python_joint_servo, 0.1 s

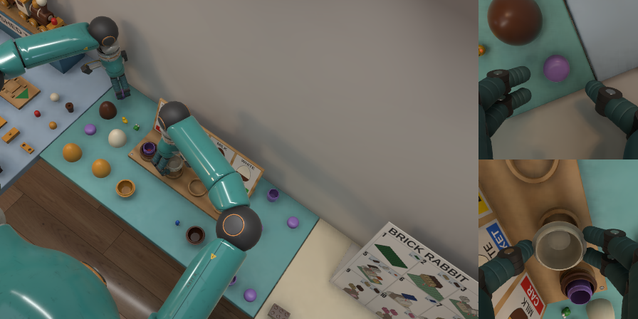R joints 137 34 -90 78 112 -85 -95, 523 43 71, 0 0 -100, -97 26 0, 45, tips 0 -31 145, 12 30 146, -12 30 146. L joints 125 74 -92 74 -74 85 87, 620 333 57, 5 -2 -100, 48 88 1, 52, tips 0 35 146, 12 -34 147, -12 -34 146. Torso joints 358. Base. Camera 102 -298 1216, 42 16 -89, 58 -80 13
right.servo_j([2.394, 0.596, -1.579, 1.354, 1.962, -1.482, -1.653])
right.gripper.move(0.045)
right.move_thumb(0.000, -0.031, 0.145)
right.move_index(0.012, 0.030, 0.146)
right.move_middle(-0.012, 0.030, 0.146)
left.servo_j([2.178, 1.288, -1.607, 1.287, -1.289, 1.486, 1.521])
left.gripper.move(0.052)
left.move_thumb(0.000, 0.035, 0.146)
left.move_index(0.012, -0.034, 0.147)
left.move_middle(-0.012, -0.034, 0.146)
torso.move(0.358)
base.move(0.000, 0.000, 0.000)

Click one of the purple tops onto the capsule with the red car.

right.servo_j([2.390, 0.595, -1.589, 1.359, 1.962, -1.469, -1.651])
right.gripper.move(0.030)
right.move_thumb(0.000, -0.023, 0.143)
right.move_index(0.012, 0.025, 0.145)
right.move_middle(-0.012, 0.024, 0.145)
left.servo_j([2.166, 1.286, -1.610, 1.293, -1.292, 1.471, 1.524])
left.gripper.move(0.050)
left.move_thumb(0.000, 0.033, 0.146)
left.move_index(0.012, -0.032, 0.147)
left.move_middle(-0.012, -0.032, 0.146)
